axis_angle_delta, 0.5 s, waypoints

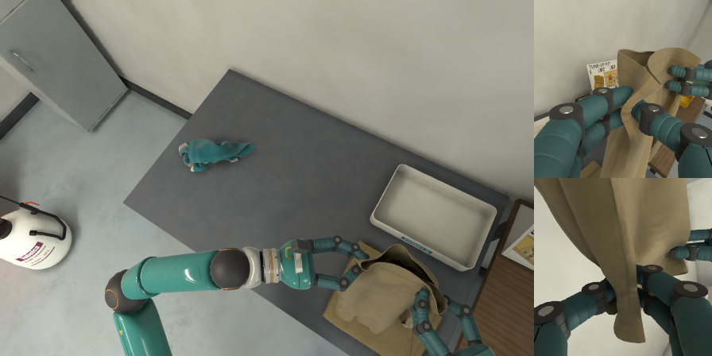R 568 -45 525, 59 79 -14, -77 61 18, 0, tips 0 -10 143, 12 6 146, -12 8 147. L 567 84 523, 59 -79 -14, -77 -61 18, 0, tips 0 12 145, 12 1 145, -12 -1 146. Base. Camera 423 115 1170, 28 29 -92, 53 -84 -10

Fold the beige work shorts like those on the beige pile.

right position: 4.1 -0.9 0.0; rotation: 0.38 -0.30 -0.88 0.4; thumb: 0.0 2.5 -1.5; index: 0.0 -2.3 -1.3; middle: 0.0 -2.4 -1.4
left position: 4.1 -0.9 0.0; rotation: 0.46 -0.35 0.82 0.4; thumb: 0.0 -3.1 -1.9; index: 0.0 2.1 -1.3; middle: 0.0 2.1 -1.3
base: 0.0 0.0 0.0
